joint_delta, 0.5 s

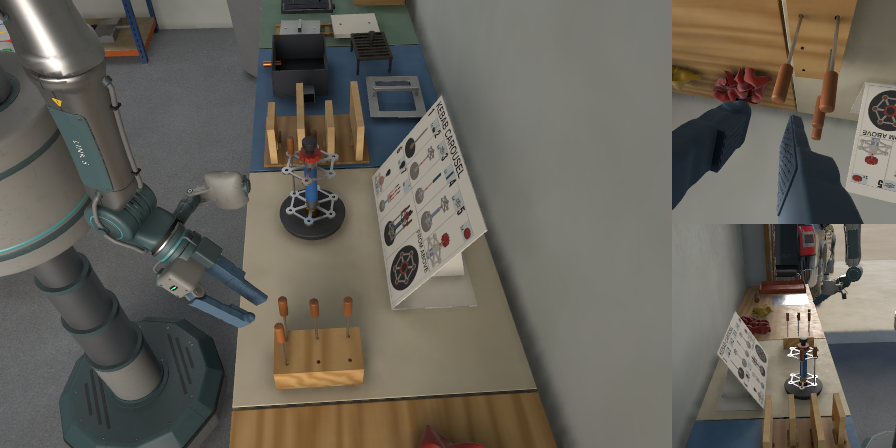R joints 60 61 125 -17 -55 -3, 356 -450 258, 56 -50 -66, 66 75 -1, 28. Torso joints 531. Base. Camera 281 -894 944, 29 59 -75, 90 -44 1

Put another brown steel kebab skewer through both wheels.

R488545432503524515500 B500500500
